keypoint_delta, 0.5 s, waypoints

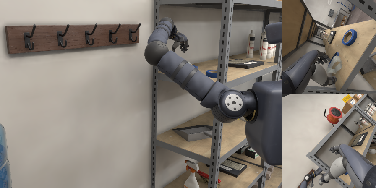R 626 -11 1257, -97 -9 24, 26 -17 95, 96, tips 15 -12 123, 21 106 124, 4 106 125, -13 107 122, -28 104 102. L 203 173 1516, -5 84 53, -82 27 -50, 59, tips 15 -10 124, 21 -84 126, 4 -85 125, -12 -85 122, -28 -87 109. Camera 730, 0 26 97, 100 -1 0

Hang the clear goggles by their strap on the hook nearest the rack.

R500500500500500500500500500 L494529593493495510504493509t500500500i500500500m500500500r500500500l500500500
